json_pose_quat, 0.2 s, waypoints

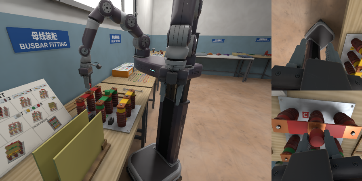R 466 -215 1049, 2 0 -100, -51 -86 -1, 35. L 276 333 1132, 1 0 -100, 55 -84 1, 47. Base. Camera 618 631 1351, -49 -78 -39, -85 53 1
{"right": {"position": [0.466, -0.215, 1.049], "rotation": [0.004, -0.964, 0.267, -0.007], "gripper": 0.035}, "left": {"position": [0.276, 0.333, 1.132], "rotation": [0.004, 0.958, 0.286, 0.005], "gripper": 0.047}, "base": [0.000, 0.000, 0.000]}

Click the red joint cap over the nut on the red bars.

{"right": {"position": [0.469, -0.209, 1.045], "rotation": [0.008, -0.964, 0.266, -0.008], "gripper": 0.025}, "left": {"position": [0.275, 0.333, 1.132]}}
